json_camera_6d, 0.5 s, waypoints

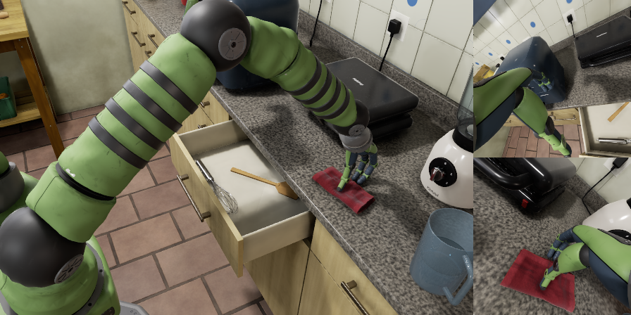R 287 62 1040, -11 81 58, 81 -27 53, 50, tips 15 8 146, 23 73 143, 6 73 144. L -104 -338 1141, 0 77 64, -70 46 -55, 118, tips 15 27 141, 23 -110 144, 6 -110 144. Camera 893, 0 -77 -64
{"right": {"position": [0.287, 0.062, 1.040], "rotation": [-0.581, -0.523, 0.623, 0.807, -0.270, 0.526], "gripper": 0.050, "thumb": [0.015, 0.008, 0.146], "index": [0.023, 0.073, 0.143], "middle": [0.006, 0.073, 0.144]}, "left": {"position": [-0.104, -0.338, 1.141], "rotation": [0.714, 0.451, -0.535, -0.700, 0.459, -0.548], "gripper": 0.118, "thumb": [0.015, 0.027, 0.141], "index": [0.023, -0.110, 0.144], "middle": [0.006, -0.110, 0.144]}}

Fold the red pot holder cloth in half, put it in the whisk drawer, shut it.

{"right": {"position": [0.287, 0.064, 1.041], "rotation": [-0.582, -0.522, 0.623, 0.806, -0.266, 0.529], "gripper": 0.028, "thumb": [0.015, 0.024, 0.148], "index": [0.022, 0.064, 0.142], "middle": [0.006, 0.067, 0.143]}, "left": {"position": [-0.104, -0.338, 1.141], "rotation": [0.714, 0.451, -0.535, -0.700, 0.459, -0.547], "gripper": 0.118, "thumb": [0.015, 0.027, 0.141], "index": [0.023, -0.110, 0.144], "middle": [0.006, -0.110, 0.144]}}
